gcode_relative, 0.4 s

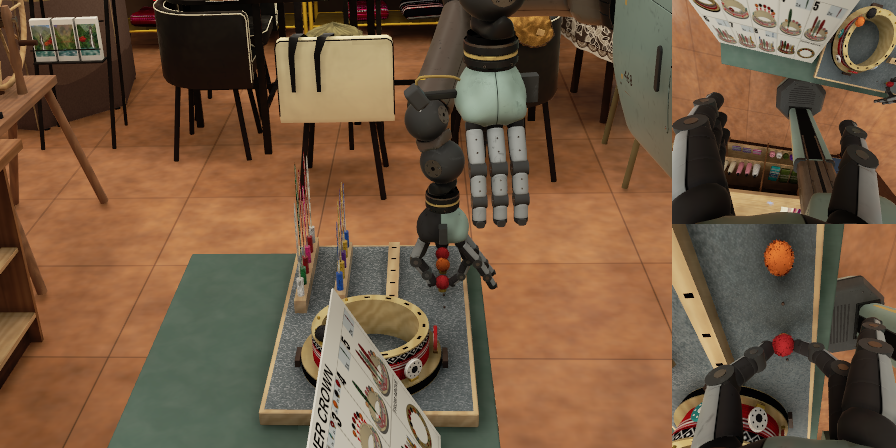R 366 -283 844, -1 0 -100, -99 12 1, 19, tips 0 -20 144, 23 89 140, 0 17 146, -23 89 140. L 387 214 1258, 0 0 -100, 0 -100 0, 126, tips 0 76 145, 23 -74 147, 0 -74 147, -23 -74 147. Base. Camera 589 1218 1727, -2 -89 -45, -100 5 -5

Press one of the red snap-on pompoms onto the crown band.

T1 G91 G1 X33.9 Y28.1 Z36.7 A0.1 B0.2 C2.0 S4.1
T1 M100 (ring) 0.0 -4.2 2.2
